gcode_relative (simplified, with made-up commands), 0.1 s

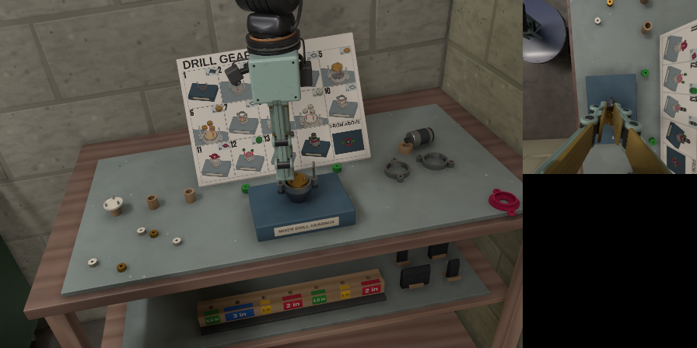R 579 -466 139, -1 0 -100, 98 -19 -1, 15. Camera -162 -364 637, 82 -6 -56, -15 -98 -11

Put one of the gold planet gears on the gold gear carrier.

G91 G1 X0.0 Y0.1 Z0.0 A0.0 B0.0 C0.0 S8.1
